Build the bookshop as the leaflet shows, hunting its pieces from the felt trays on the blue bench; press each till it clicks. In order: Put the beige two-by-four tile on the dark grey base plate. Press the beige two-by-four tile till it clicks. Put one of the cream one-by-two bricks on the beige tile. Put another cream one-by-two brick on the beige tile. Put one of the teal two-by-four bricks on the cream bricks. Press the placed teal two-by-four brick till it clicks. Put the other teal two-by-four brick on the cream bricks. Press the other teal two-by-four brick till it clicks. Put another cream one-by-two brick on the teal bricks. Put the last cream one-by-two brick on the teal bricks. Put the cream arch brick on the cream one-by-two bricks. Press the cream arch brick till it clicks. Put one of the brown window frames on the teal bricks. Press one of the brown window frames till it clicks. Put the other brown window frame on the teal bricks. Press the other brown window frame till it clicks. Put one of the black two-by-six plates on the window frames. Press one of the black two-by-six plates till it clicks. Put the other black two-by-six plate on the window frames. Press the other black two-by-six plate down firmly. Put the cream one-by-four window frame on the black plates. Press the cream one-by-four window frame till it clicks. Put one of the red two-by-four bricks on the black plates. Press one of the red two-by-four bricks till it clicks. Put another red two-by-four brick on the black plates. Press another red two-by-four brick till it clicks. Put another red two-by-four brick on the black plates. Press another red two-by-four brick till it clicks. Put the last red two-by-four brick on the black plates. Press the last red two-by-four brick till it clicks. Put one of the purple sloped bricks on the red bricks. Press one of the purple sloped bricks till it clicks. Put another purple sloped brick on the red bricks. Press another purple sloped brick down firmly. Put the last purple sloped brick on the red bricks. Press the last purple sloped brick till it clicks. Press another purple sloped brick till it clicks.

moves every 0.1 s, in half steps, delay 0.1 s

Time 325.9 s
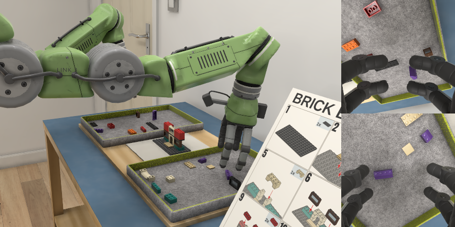C518 R537591454486598510506491599075t518455647i518546647m482545647r482455647e475536419 L469582541524597500496500600024t519520631i518480630m482480630r482520630e397554500

hold
hold
R501514498500502500500
R501530498
R498536499
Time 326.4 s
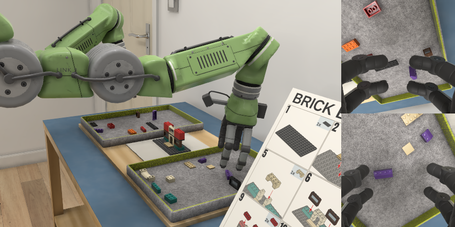C518 R537592454486598510507491599075t518455647i518546647m482545647r482455647e475536419 L469582541524597500496500600024t519520631i518480630m482480630r482520630e397554500

R497530501
R489516508
R481504515
R474500520
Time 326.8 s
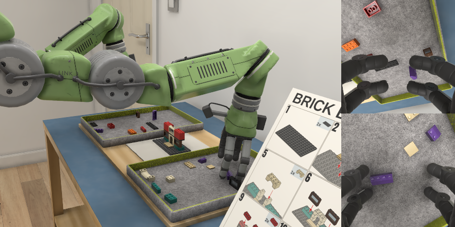C518 R537598455486598510507491599075t518455647i518546647m482545647r482455647e474539419 L469582541524597500496500600024t519520631i518480630m482480630r482520630e397554500

R475498519
R486484511
R497468501
R502462496
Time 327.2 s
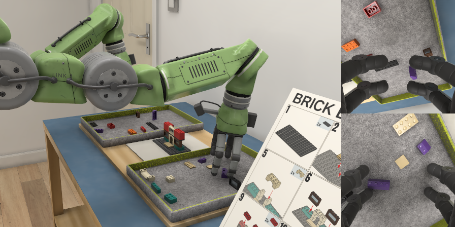C518 R533597458486599510507491599075t518455647i518546647m482545647r482455647e472540420 L469582541524597500496500600024t519520631i518480630m482480630r482520630e397554500

R501466494
R499478497
hold
Re506504505
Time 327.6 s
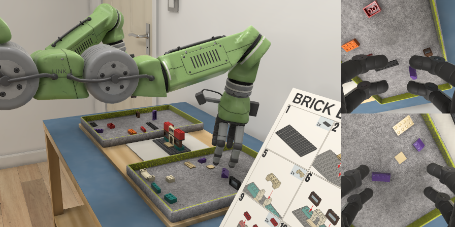C518 R534591458486598510507491599075t518455647i518546647m482545647r482455647e472536420 L469582541524597500496500600024t519520631i518480630m482480630r482520630e397554500

R498498499
hold
R497498496499500502500t500503497i500497498m500497497r500503497
R486502484494510504500t500507492i500492491m500492490r500508490
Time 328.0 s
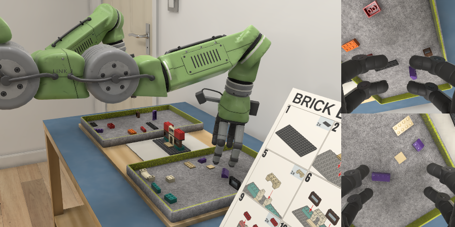C518 R533591458486598510507491599075t518455647i518545647m482545647r482455647e472537420 L469582541524597500496500600024t519520631i518480630m482480630r482520630e397554500

R475508474488518505500t500511487i500487484m500488484r500512484
R473522473488520505500t500512487i500488486m500489487r500511487
R480528478491516504500t500510491i500491491m500496493r500504493
R489522487495508502500i500497497m500496498r500504498
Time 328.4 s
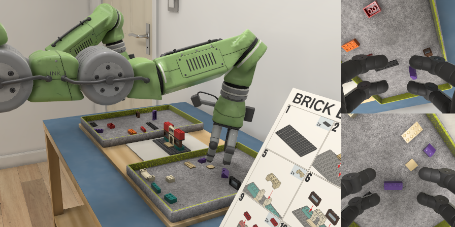C518 R529594454483598505518498598047t518468633i518531632m482531632r482469632e470537419 L469582541524597500496500600024t519520631i518480630m482480630r482520630e397554500

Rt500502502m500499499r500501499
R498500499t500495507i500496499m500494498r500506498
Rt500494503i500499501m500498500r500502500
Rt500501496i500499500
